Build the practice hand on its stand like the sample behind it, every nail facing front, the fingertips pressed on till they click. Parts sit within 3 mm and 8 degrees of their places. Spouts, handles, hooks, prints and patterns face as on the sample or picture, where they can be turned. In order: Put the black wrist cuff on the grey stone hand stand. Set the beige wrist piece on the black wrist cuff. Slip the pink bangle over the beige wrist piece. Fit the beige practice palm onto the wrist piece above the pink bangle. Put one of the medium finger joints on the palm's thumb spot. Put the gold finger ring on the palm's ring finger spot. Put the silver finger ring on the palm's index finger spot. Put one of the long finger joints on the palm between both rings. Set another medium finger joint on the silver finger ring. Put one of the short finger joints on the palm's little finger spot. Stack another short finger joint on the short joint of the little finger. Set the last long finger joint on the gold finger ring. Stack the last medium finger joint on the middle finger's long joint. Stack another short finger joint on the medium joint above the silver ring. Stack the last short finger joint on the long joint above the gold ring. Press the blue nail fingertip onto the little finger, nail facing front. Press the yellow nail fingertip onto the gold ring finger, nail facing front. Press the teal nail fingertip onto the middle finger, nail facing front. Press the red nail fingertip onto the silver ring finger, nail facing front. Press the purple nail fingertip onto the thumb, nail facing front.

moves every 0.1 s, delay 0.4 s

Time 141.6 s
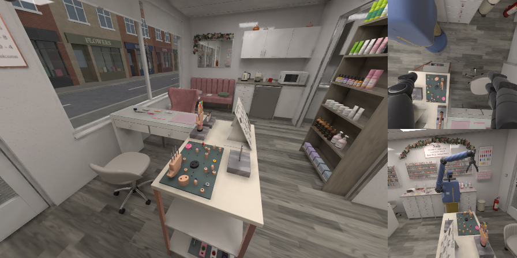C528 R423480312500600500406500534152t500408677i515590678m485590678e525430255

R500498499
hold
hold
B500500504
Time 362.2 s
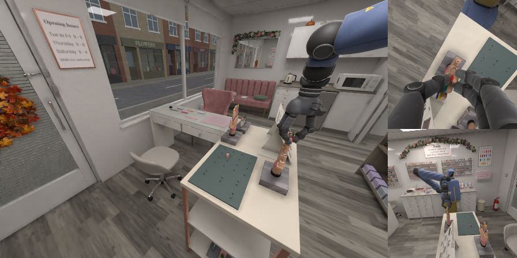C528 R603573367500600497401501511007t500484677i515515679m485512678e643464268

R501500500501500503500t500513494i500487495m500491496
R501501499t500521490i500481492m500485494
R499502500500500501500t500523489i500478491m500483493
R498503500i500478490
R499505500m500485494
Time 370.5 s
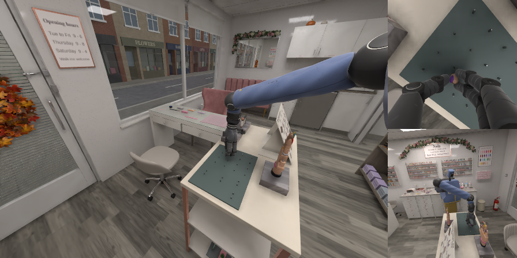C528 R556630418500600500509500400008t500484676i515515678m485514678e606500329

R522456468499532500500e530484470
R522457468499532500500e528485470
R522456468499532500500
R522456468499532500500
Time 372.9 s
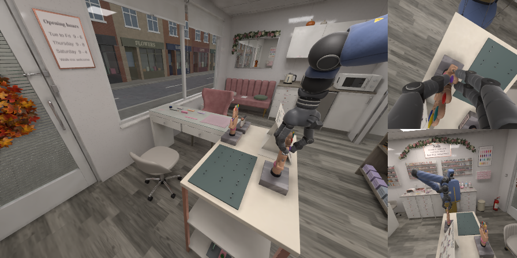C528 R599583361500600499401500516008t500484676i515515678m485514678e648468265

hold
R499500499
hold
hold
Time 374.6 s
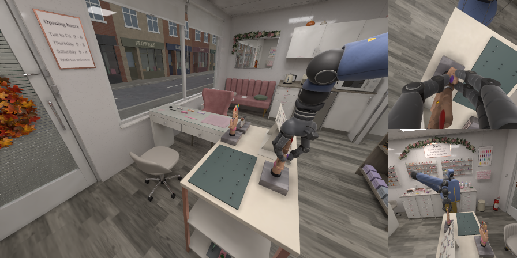C528 R599591360499600500401499517008t500484676i515515678m485514678e652474268

R498501497502500502500t500515494i500488495m500488495
R498501496503500501500t500521490i500482492m500482492
R498501497503500500500m500484493
R497501497502500499500i500482492m500486494
R498501498t500519491
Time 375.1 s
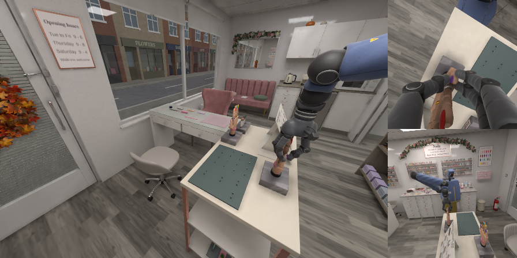C528 R599591360498600501401498517006t500485676i515514678m485513678e653474267

R498503499
R499505499
R499506499
R499507498
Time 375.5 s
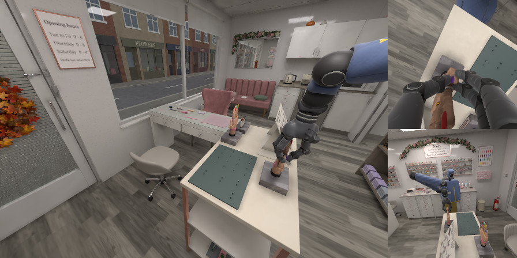C528 R599592359498600504402497517003t500487675i515514677m485510677e655476265

R498508498
R498510499
R499512499t500520490i500484493m500486494
R499511498e506512505
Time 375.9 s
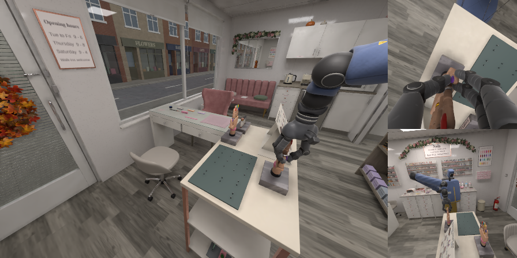C528 R599593360498600504402497517003t500487675i515514677m485510677e656476265

Re506511505
hold
R499509498
hold
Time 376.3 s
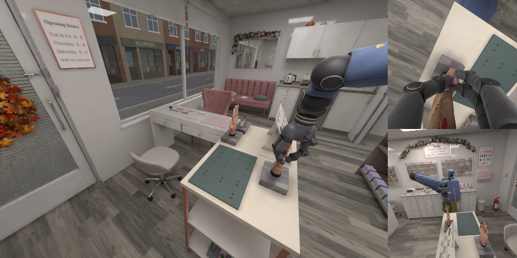C528 R599594360498600505401497517002t500487675i515514677m485510676e656477266

hold
hold
R499509498499502499500
R499508497499505499500
R499503497
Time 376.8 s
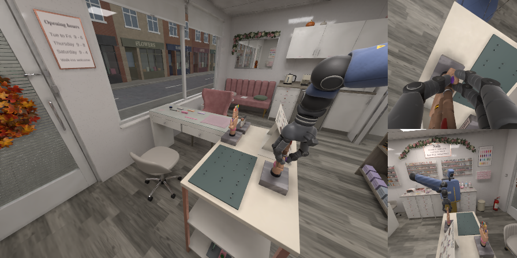C528 R599594360498600505401497517002t500487675i515513677m485510676e658479266

R500499496498502500500
R501497498497501501500
R501497500496500502500t500515494i500488496m500489496
R501496500497500502500t500505498i500495498m500496498
R500495499t500499500i500500499m500501500
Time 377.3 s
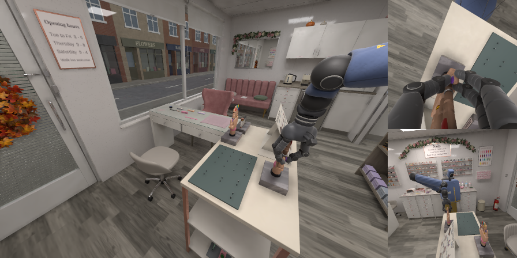C528 R599594360498600505402497521003t500487675i515513677m485511676e657479266

Rt500498500i500502500m500502500
R499496499t500497500i500503500m500503500
Rt500497500i500504500m500504500
Rt500493500i500507500m500510501
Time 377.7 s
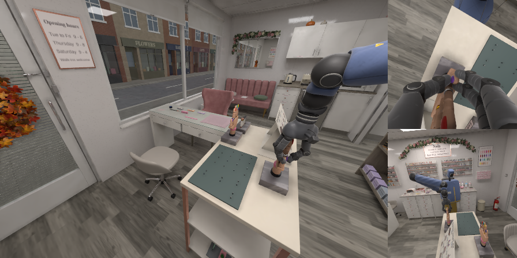C528 R600593360496600501402496521004t500486675i515514678m485511677e657479266

Rt500493501i500507500m500512501
Ri500504500m500511501
Rm500504500
Rm500499500
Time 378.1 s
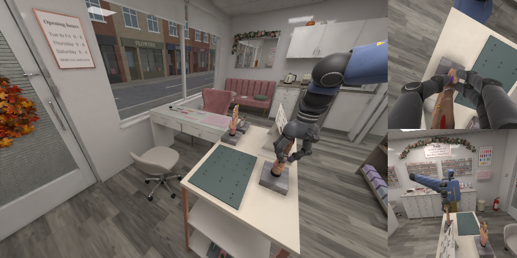C528 R600592359495600500402495521011t500483676i515518678m485514677e657479266

Rt500499500
R498498499
hold
R499497500
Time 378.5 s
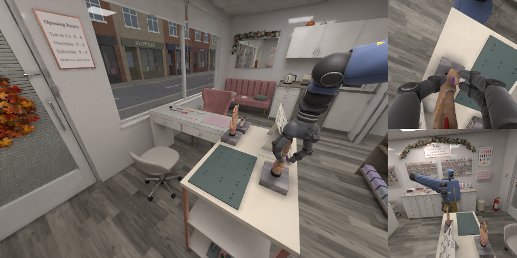C528 R600592360495600500402496522025t500476676i515523678m485525678e657479266

R499498500
hold
R498499499
hold
R498498499500500499500t500504500i500497500m500497500
R497498501500500497500t500505500i500496500m500496500
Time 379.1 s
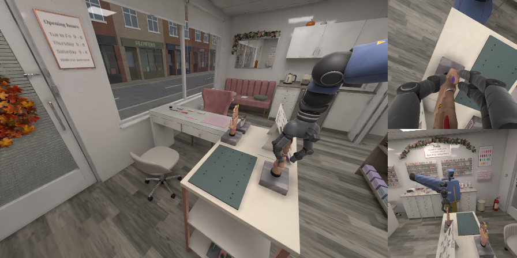C528 R600592360495600500402496522026t500475676i515523678m485524678e657479266

R496498502500500495500m500496500
R496498502t500505500i500496500m500496500
Rt500505500i500496500m500496500
Rt500505500i500496500m500496500
Rt500505500i500496500m500496500
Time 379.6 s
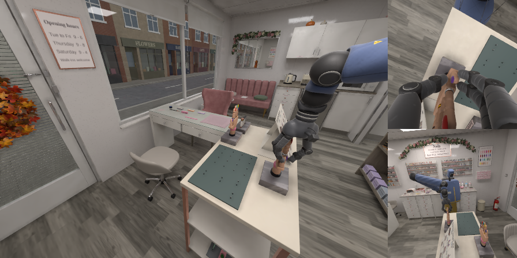C528 R599592360498600500402498522019t500479676i515521678m485521678e656478267

Rt500499500i500496500m500496500
Rt500501500i500499500m500499500
Rt500504498i500499499m500499499
hold
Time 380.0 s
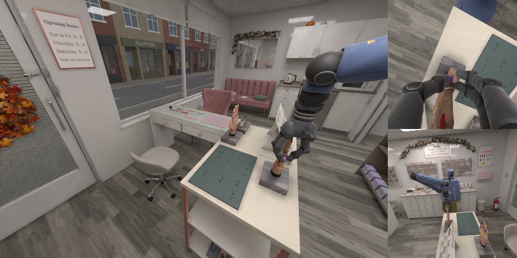C528 R599592360500600500402500522010t500484677i515517678m485517678e654477269

R497499500i500498499
Rm500498499
Rt500503499
Rm500498500
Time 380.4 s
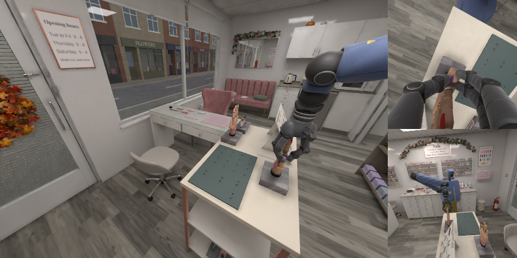C528 R599592360500600500402500522009t500485677i515516678m485516678e654477269

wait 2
Rt500502500i500499500m500499500
R498498500t500501500i500499500m500500499
Rt500498500i500502500m500502500
Rt500497500i500503500m500503500
Rt500496500i500504500m500504500
Rt500493500i500505500m500506500
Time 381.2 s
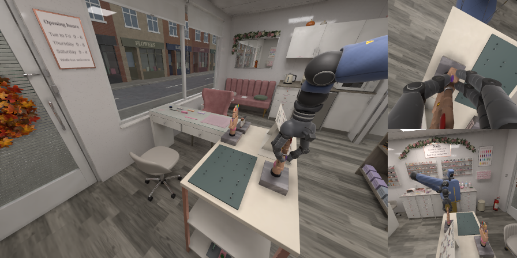C528 R599592360500600500402500522008t500485676i515516678m485516678e654477269

Ri500503500m500504500
hold
hold
hold
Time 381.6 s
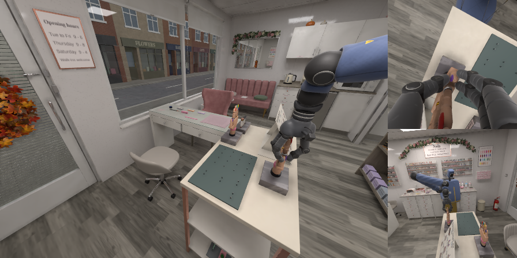C528 R599592361500600500402500522014t500482677i515519678m485518678e654477269

hold
R498498499
R498497499
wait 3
R499486499e495494497
